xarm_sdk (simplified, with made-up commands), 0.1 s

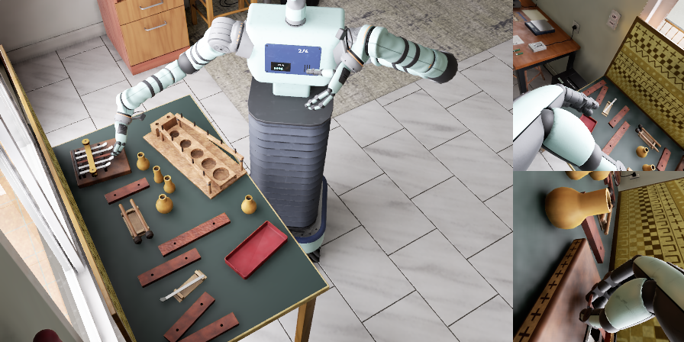R 260 -651 49, 27 -49 -83, 94 31 13, 9, tips 13 28 105, 18 50 106, 3 51 105. L 424 61 584, -16 -86 -49, -91 -7 41, 81, tips 13 10 103, 18 -89 104, 3 -89 105. Base. Camera 1478 48 1535, -62 -8 -78, -11 99 -1
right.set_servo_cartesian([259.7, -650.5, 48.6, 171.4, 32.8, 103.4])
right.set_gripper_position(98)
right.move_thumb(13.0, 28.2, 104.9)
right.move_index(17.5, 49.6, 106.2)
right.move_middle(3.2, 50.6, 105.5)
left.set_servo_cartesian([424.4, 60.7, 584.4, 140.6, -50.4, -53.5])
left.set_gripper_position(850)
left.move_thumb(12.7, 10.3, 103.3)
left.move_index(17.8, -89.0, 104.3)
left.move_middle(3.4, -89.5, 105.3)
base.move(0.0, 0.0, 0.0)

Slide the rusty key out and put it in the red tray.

right.set_servo_cartesian([259.9, -650.7, 48.8, 171.4, 32.8, 103.4])
right.set_gripper_position(0)
right.move_thumb(13.0, 28.2, 103.9)
right.move_index(17.5, 47.6, 105.2)
right.move_middle(3.2, 44.6, 105.5)
left.set_servo_cartesian([424.2, 61.1, 584.5, 140.5, -50.5, -53.5])
